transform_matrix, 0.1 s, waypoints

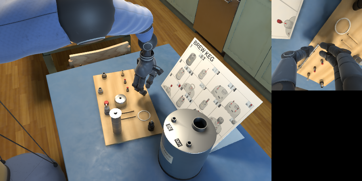R 841 55 74, 0 0 -100, -80 -60 0, 17, tips 0 -21 176, 15 19 178, -15 19 178. Base. Camera 651 -658 845, 13 67 -73, 98 -19 0
matrix: 0.601 -0.799 -0.004 0.841 -0.799 -0.601 -0.002 0.055 -0.001 0.004 -1.000 0.074; gripper: 0.017; thumb: 0.000 -0.021 0.176; index: 0.015 0.019 0.178; middle: -0.015 0.019 0.178
base: 0.000 0.000 0.000

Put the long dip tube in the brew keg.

matrix: 0.602 -0.799 -0.004 0.840 -0.799 -0.602 -0.001 0.055 -0.002 0.004 -1.000 0.065; gripper: 0.018
base: 0.001 0.000 0.000
